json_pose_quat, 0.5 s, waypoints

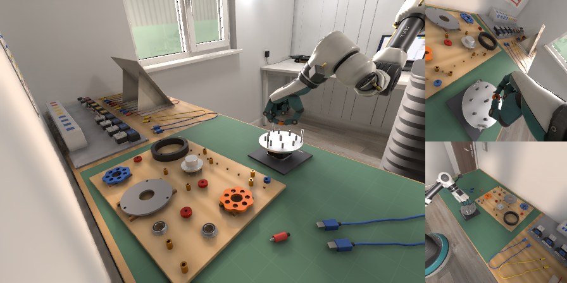R 583 -410 108, 0 0 -100, 16 -99 0, 5, tips 18 32 106, 18 61 108, 6 44 65, -10 42 58, -22 42 52. Base. Camera 1136 -170 387, -64 -60 -48, -65 76 -9
{"arm": {"position": [0.583, -0.410, 0.108], "rotation": [0.001, 0.997, 0.081, -0.001], "gripper": 0.005, "thumb": [0.018, 0.032, 0.106], "index": [0.018, 0.061, 0.108], "middle": [0.006, 0.044, 0.065], "ring": [-0.010, 0.042, 0.058], "little": [-0.022, 0.042, 0.052]}, "base": [0.000, 0.000, 0.000]}

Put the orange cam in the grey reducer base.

{"arm": {"position": [0.584, -0.412, 0.081], "gripper": 0.000, "thumb": [0.018, 0.034, 0.105], "index": [0.019, 0.057, 0.106], "middle": [0.006, 0.044, 0.064]}, "base": [0.000, 0.001, -0.001]}
